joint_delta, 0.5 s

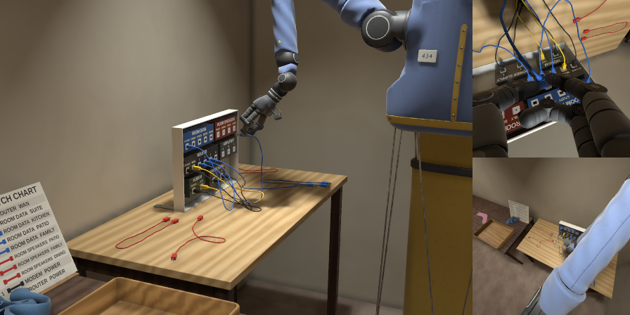R joints 12 126 -92 143 20 -50 79, 220 -748 1128, 34 -56 -76, 92 4 39, 0, tips 0 -29 165, 15 -2 170, -15 -25 119. Torso joints 916. Base. Camera 2126 532 1573, -80 -55 -23, -57 82 0

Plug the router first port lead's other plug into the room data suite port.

R372531716449184516929501t500509497i500482487m500500500 T501 B500500500
